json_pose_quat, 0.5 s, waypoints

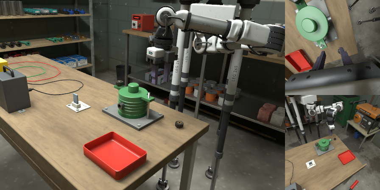R 637 -111 169, 0 0 -100, -86 51 0, 46. Base. Camera 1417 101 455, -86 -31 -40, -36 93 5
{"arm": {"position": [0.637, -0.111, 0.169], "rotation": [0.000, -0.496, 0.868, -0.001], "gripper": 0.046}, "base": [0.000, 0.000, 0.000]}

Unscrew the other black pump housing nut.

{"arm": {"position": [0.625, -0.192, 0.181], "rotation": [0.000, -0.014, 1.000, 0.000]}}
